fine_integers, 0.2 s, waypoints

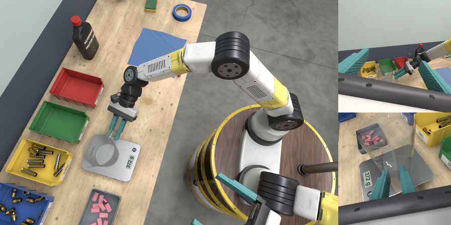R 715 108 106, 17 80 -57, 98 -20 0, 22. L 358 242 430, 94 -33 -7, -33 -92 -22, 110. Camera 478 246 923, 5 -34 -94, -96 -27 5
71456,10808,10579,-18336,-14954,-9568,2171,35766,24250,43037,21595,-6133,20874,11000

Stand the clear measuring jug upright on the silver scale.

71456,10795,10487,-18386,-14900,-9499,4970,35776,24245,43030,21590,-6129,20884,11000
